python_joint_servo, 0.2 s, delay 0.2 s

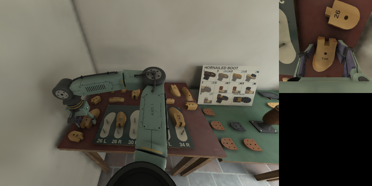R joints 12 105 -89 114 105 -85 94, 537 321 861, 0 0 -100, -12 99 0, 69. Torso joints 614. Base. Camera 240 3 1352, 76 3 -65, 4 -100 0
arm.servo_j([0.212, 1.840, -1.546, 1.985, 1.825, -1.483, 1.641])
arm.gripper.move(0.069)
torso.move(0.614)
base.move(0.000, 0.000, 0.000)

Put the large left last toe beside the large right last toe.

arm.gripper.move(0.029)
